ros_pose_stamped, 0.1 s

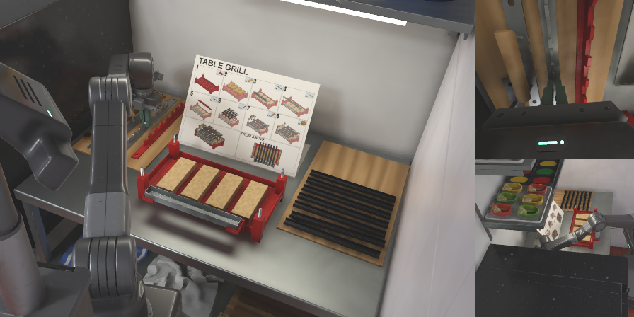R 805 159 28, 0 0 -100, -24 -97 0, 5. Base. Camera -506 -308 982, 78 8 -62, 15 -99 6
pose: {position: {x: 0.8054, y: 0.1590, z: 0.0278}, orientation: {x: 0.993, y: -0.121, z: -0.001, w: 0.001}}
gripper: {position: 0.0048}
base: {forward: 0.0000, left: 0.0000, turn_left: 0.000}

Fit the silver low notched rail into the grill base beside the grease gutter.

pose: {position: {x: 0.8054, y: 0.1589, z: 0.0353}, orientation: {x: 0.993, y: -0.122, z: -0.001, w: 0.001}}
gripper: {position: 0.0004}
base: {forward: 0.0000, left: -0.0002, turn_left: 0.000}
